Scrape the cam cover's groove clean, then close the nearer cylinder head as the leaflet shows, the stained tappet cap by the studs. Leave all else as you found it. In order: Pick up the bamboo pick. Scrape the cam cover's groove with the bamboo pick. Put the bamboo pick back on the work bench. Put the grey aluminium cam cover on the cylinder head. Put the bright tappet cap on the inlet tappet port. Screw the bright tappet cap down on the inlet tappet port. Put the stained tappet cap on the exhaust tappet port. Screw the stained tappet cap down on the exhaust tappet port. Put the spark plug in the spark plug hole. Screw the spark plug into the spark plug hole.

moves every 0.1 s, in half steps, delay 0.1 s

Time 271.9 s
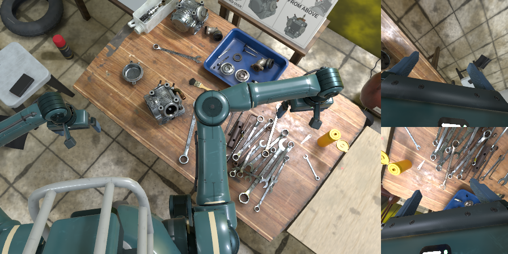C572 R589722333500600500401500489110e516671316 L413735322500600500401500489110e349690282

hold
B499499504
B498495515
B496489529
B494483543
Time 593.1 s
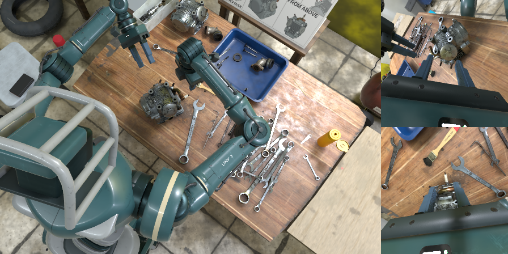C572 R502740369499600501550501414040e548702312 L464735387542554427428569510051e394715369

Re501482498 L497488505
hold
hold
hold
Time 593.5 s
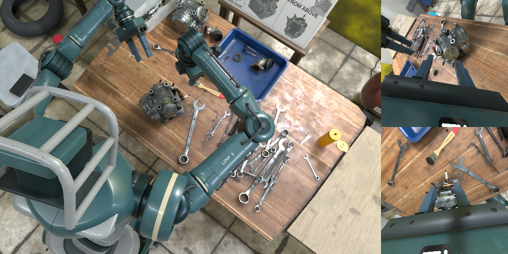C572 R502733370499600501550501414040e549695312 L464730388542554427429569511051e395712370

R500500500
hold
hold
hold
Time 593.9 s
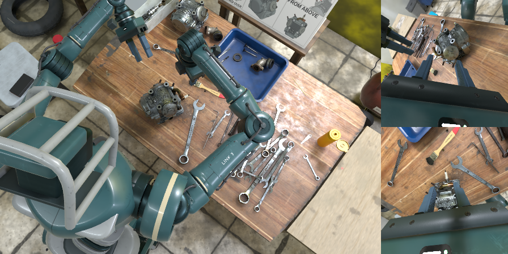C572 R502733370499600501550501414040e549695312 L464730388542554427428569511051e395712370

hold
hold
hold
hold
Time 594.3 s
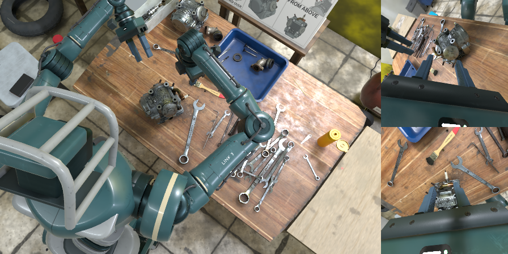C572 R502733370499600501550501414040e549695312 L464730388542554427428569511051e395712370

done
